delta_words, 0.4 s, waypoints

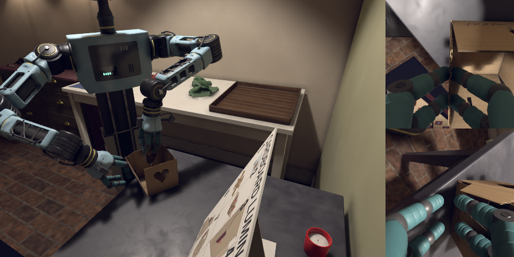R -254 511 625, 47 80 37, 63 -60 49, 11, tips 19 -14 131, 19 13 131, -19 14 131, -19 -14 131. L -174 463 711, -17 98 -13, 50 -3 -87, 0, tips 18 6 130, 19 -5 130, -19 -6 130, -19 5 130. Base. Camera 567, -2 47 88, 100 3 0

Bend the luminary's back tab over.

R right 3 down 1 away 4 cw 10 open 2t500500500i500502500m500500500r500500500 L right 1 down 6 tipaway 0 open 1t500485492i500524484m500526483r500475483 B500500500
